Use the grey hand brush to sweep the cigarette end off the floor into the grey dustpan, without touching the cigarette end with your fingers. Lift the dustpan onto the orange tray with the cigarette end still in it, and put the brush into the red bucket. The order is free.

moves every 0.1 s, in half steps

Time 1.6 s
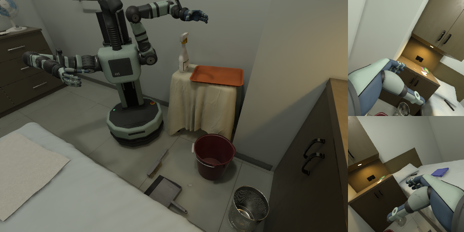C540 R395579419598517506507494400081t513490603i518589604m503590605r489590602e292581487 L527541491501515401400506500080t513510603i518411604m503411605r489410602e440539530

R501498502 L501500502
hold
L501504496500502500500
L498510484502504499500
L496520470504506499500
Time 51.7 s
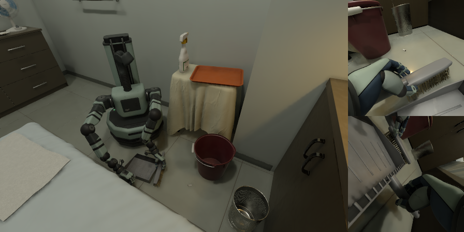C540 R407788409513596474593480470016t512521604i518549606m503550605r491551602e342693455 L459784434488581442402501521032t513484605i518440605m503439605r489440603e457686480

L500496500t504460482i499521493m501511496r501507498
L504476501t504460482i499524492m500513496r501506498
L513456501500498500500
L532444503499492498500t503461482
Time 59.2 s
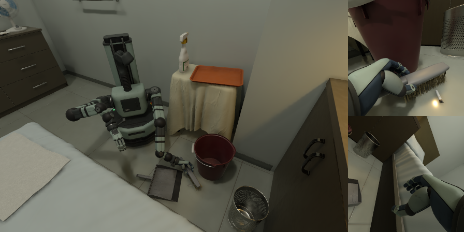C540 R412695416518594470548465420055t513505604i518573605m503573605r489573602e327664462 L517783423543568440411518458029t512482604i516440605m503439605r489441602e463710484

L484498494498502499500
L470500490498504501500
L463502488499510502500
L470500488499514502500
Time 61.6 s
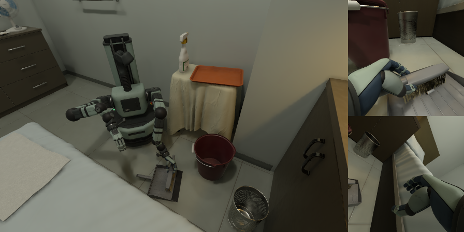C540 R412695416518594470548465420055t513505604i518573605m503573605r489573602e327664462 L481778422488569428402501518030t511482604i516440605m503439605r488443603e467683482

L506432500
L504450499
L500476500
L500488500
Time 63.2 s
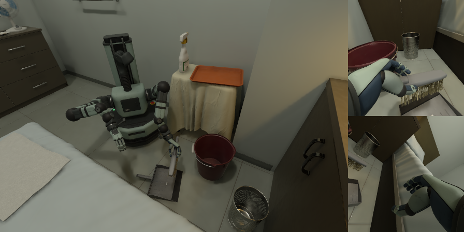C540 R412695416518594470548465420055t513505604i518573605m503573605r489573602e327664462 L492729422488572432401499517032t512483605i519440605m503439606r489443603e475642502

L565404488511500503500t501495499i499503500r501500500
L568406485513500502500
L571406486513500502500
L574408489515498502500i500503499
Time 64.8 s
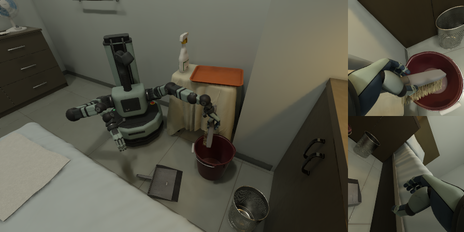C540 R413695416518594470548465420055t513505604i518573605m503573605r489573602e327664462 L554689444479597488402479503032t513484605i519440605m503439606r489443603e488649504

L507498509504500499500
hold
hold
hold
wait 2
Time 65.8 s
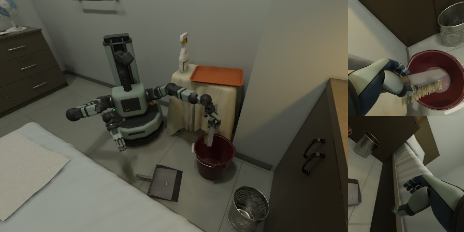C540 R413695416518594470548465420055t513505604i518573605m503573605r489573602e327664462 L555689445479597490402479503032t513484605i519440605m503439606r489443603e488649503

L501524496t500491498i499504499m500504498
L504554493t501478494i499511497m500507497r500502499
L507586490501500502500t503465487i499519495m501511496r500504499
L509596487t504460482i499523492m501514495r501505498
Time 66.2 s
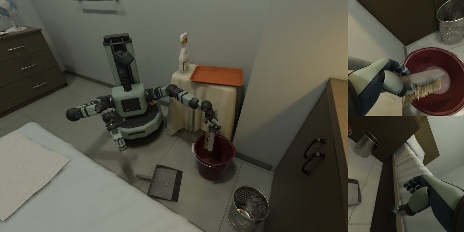C540 R413695416518594470548465420055t513505604i518573605m503573605r489573602e327664462 L556702444479597491402479503028t514481604i519442605m503439605r489443603e489652503

L507606490r501506498
L502608493498500501500t503461481i498523491m501517494
L499606498
L498608499
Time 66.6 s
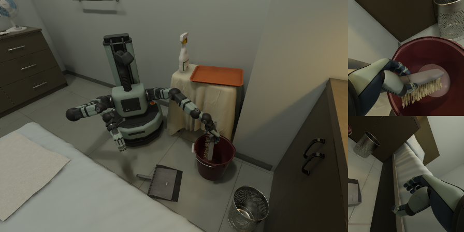C540 R413695416518594470548465420055t513505604i518573605m503573605r489573602e327664462 L557725442478597490402478503027t515480604i518441605m503439605r489444602e493659501

L498606501
L498604501
L500598500t501462482
L498588501
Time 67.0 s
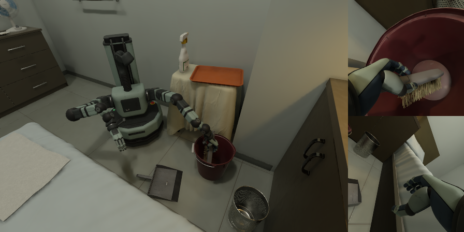C540 R413695416518594470548465420055t513505604i518573605m503573605r489573602e327664462 L557747442478597490402478503027t515480604i518441605m503439606r489444602e497669499

L498568501
L498550501
L500536500t500462481
L500528500
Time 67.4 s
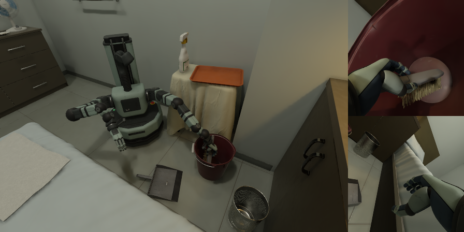C540 R413695416518594470548465420055t513505604i518573605m503573605r489573602e327664462 L557759442478597490402478503027t515480604i518441605m503439606r489444602e498677498

L500514500
L500502500
Lt499462481
hold
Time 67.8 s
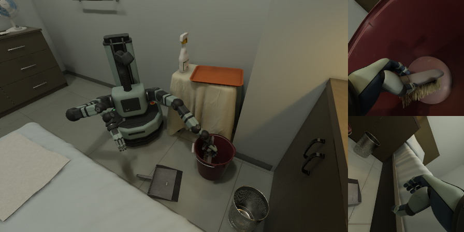C540 R413695416518594470548465420055t513505604i518573605m503573605r489573602e327664462 L557760442478597490402478503027t514480604i518442605m503439606r488444602e498679498

Lt499470488i499518494m501513495r501504499
Lt500489498i500506499m500505499r501502500
L498496501t501500500i500499500m500499500r500500499
Lt501500500r500499500
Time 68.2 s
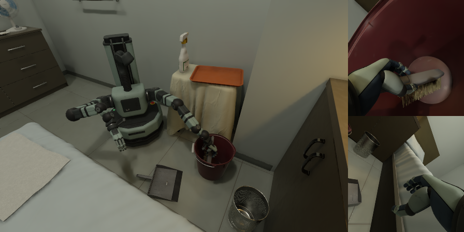C540 R413695416518594470548465420055t513505604i518573605m503573605r489573602e327664462 L557760442478597490402478503030t514482605i519441605m502437606r488443602e498679498

Lt501500500i500498500
Li500498500m500500499r500499500
Lt500502500i500496500m500498500r500497499
Lt499507500i499493500m500494500r501492499
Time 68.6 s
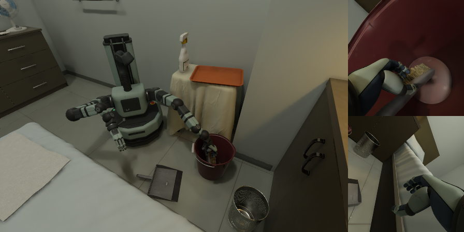C540 R413695416518594470548465420055t513505604i518573605m503573605r489573602e327664462 L557760442478597490402478503033t515483605i519438605m502436606r488440602e498679498

Lt498509500i499491500m501491500r501489500
Lt498511500i499489500m501490500r501488500
hold
Li500497500m500497500
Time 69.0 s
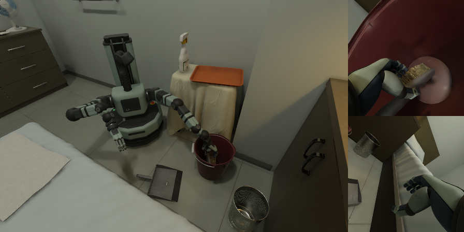C540 R413695416518594470548465420055t513505604i518573605m503573605r489573602e327664462 L557760442478597490402478503055t513494605i518427605m503426606r489428602e498679498

Lm500501500
hold
L501494502
L501478502
L499454502
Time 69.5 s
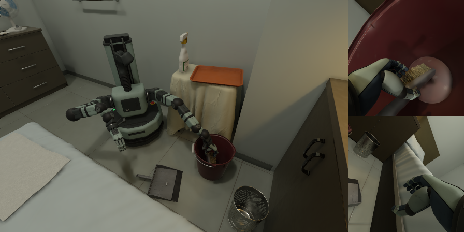C540 R413695416518594470548465420055t513505604i518573605m503573605r489573602e327664462 L557757442478597490402478503055t513495605i518427605m503427606r489427602e498678498

L498428501
L498410501
L500396500
L499388502
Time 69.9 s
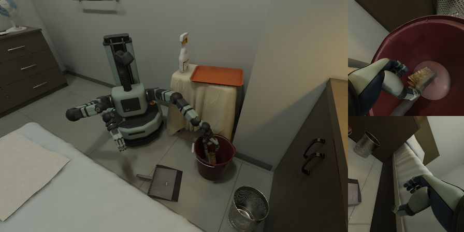C540 R413695416518594470548465420055t513505604i518573605m503573605r489573602e327664462 L557739442478597490402478503055t513495605i518427605m503427606r489427602e496667500

L498384501
L494386500499502498500
L477400492496512493500
L456418485492522488500
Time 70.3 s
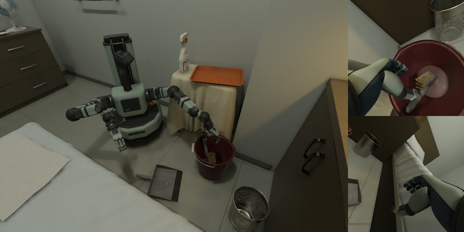C540 R413695416518594470548465420055t513505604i518573605m503573605r489573602e327664462 L555719441480597489402480506055t513495605i518427605m503427606r489427602e492655503

L445450480490530486500
L440478478489532484500
L437498476487534485500
L435504475487534483500
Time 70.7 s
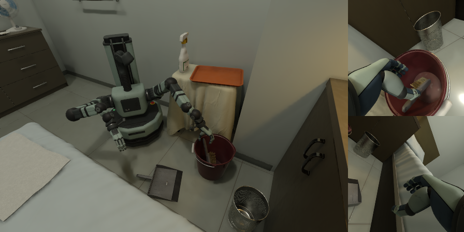C540 R412695416518594470548465420055t513505604i518573605m503573605r489573602e327664462 L543713436488598485405493529055t513495605i518427605m503427606r489427602e488642510

L437510476487534485500
L437512476487534485500
L439512476487534485500e483484505
L437510476487532485500e482488501
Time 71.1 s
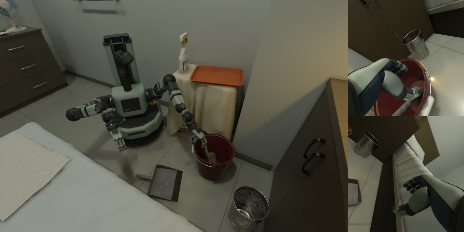C540 R412695416518594470548465420055t513505604i518573605m503573605r489573602e327664462 L529715430496597478416509554055t513495605i518427605m503427606r489427602e485637513

L438512478487532485500
L437512476487534483500
L435514477487534483500
L433516477487534485500
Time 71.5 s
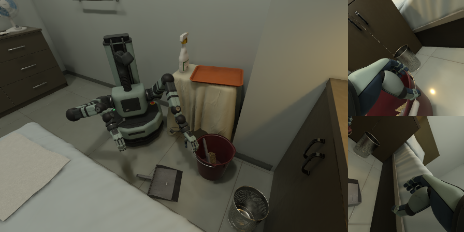C540 R412695416518594470548465420055t513505604i518573605m503573605r489573602e327664462 L515718425501595470433523571055t513495605i518427605m503427606r489427602e482636513

L429520479487534485500
L427522477489532484500
L423526478489532484500
L421530479487534485500
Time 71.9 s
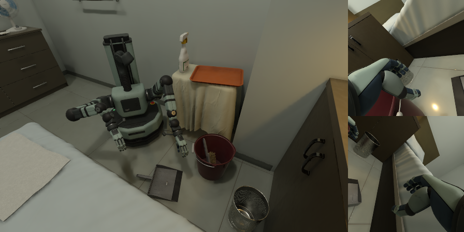C540 R412695416518594470548465420055t513505604i518573605m503573605r489573602e327664462 L500723420504592462455536582055t513495605i518427605m503427606r489427602e480637509

L415534480487534485500
L409540480487534485500
L403544482487532485500
L404550484490528486500
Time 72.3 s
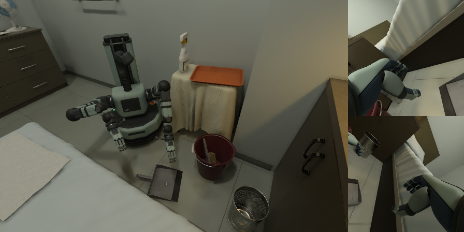C540 R412695416518594470548465420055t513505604i518573605m503573605r489573602e327664462 L481732415504588453480547586055t513495605i518427605m503427606r489427602e476643502

L402554486490526488500
L406558489490524488500
L407560493491520490500
L407560493493518491500
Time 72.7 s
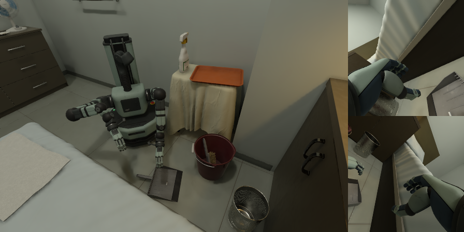C540 R412695416518594470548465420055t513505604i518573605m503573605r489573602e327664462 L461745413503585447498553585055t513495605i518427605m503427606r489427602e468652492

L409562495494516493500
L409562495494516493500
L409562495494516493500
L407562495495516491500
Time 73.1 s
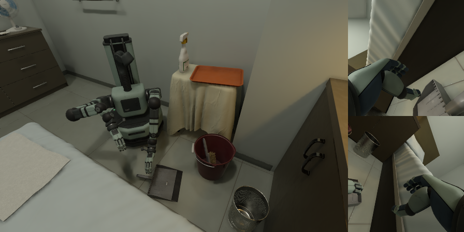C540 R412695416518594470548465420055t513505604i518573605m503573605r489573602e327664462 L441758412501582443510556582055t513495605i518427605m503427606r489427602e458664484

L410562497493516491500
L413558496494514493500
L430546497496512495500e471560487
L454530499497508497500e494542493
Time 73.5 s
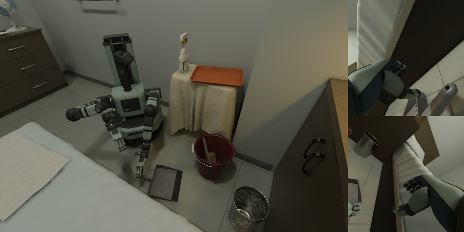C540 R412695416518594470548465420055t513505604i518573605m503573605r489573602e327664462 L425769411500581441521558579055t513495605i518427605m503427606r489427602e450677480

L477514500498504499500
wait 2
L500498500
Lt508508500i500506500m500505500r500506500
Lt516519497i500512500m500512500r499512501
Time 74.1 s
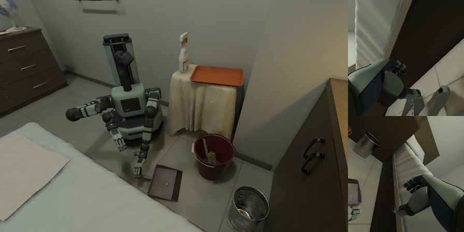C540 R412695416518594470548465420055t513505604i518573605m503573605r489573602e327664462 L423770411499580440522558578055t514496605i518428605m503428606r489428602e450680480

Lt516523495i501511501m500511501
Lt516521491i500510501m500511501r500511500
Lt517513490i500510500m500511499r501511499
Lt517507492i499509499
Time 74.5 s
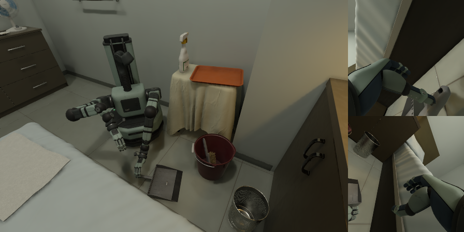C540 R412695416518594470548465420055t513505604i518573605m503573605r489573602e327664462 L423770411499580440522558578067t535521597i518442606m503442606r489442602e450680480

Lt515503493
Lt513500494
Lt515501492i500501500m500501500
Lt513499493
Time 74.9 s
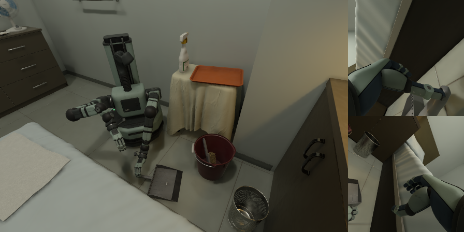C540 R412695416518594470548465420055t513505604i518573605m503573605r489573602e327664462 L423770411499580440522558578062t554522589i517448605m503447605r489447602e450680480

Lt512499493
Lt513499490
Lt512498491
Lt512497490
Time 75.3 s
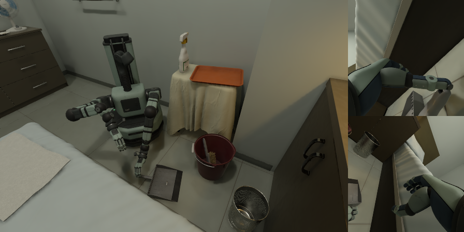C540 R412695416518594470548465420055t513505604i518573605m503573605r489573602e327664462 L423770411499580440522558578059t571520579i517448605m503448605r489447602e450680480

Lt511497490
L502500499t511496489
Lt510495489
Lt510494488
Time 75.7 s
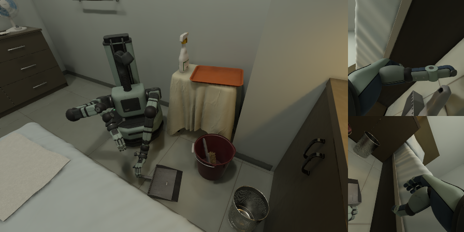C540 R412695416518594470548465420055t513505604i518573605m503573605r489573602e327664462 L423770411500580440522558578055t583516568i517448605m503448605r489447602e450680480

L500498500t509495489
Lt507496490
Lt507496488
Lt504498491
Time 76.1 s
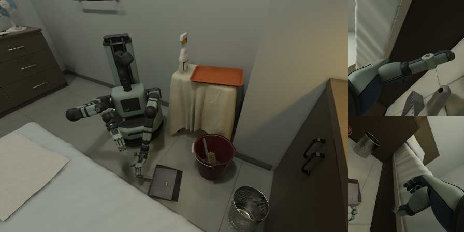C540 R412695416518594470548465420055t513505604i518573605m503573605r489573602e327664462 L423770411499580440522558578046t594507554i517448605m503448605r489447602e450680480

Lt505496488
hold
hold
hold
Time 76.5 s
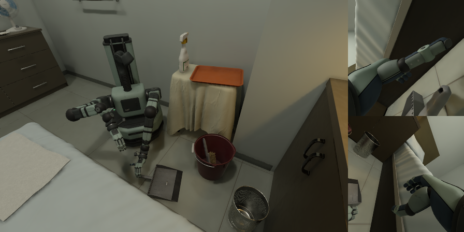C540 R412695416518594470548465420055t513505604i518573605m503573605r489573602e327664462 L423770411499580440522558578043t599503543i517448605m503448605r489447602e450680480

hold
hold
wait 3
L500514500
L500530500
